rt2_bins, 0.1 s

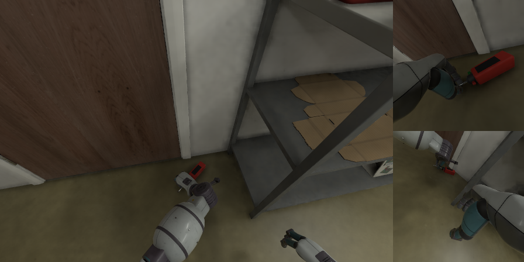R 328 -354 202, 0 0 -100, 96 27 0, 71, tips 21 13 153, 30 103 154, 6 104 155. L 693 23 27, 14 13 -98, -70 -68 -19, 1, tips 22 -49 152, 30 -70 154, 6 -70 154. Base. Head -6 52. Camera 340 -8 941, 62 -6 -78, -10 -99 0

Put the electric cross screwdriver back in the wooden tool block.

0 128 128 128 128 128 128 103 128 128 128 128 128 128 128 128 128 121 136 128 128 128 128 255 128 128 128 128 128 128 128 128 128 128 128 128 128 128
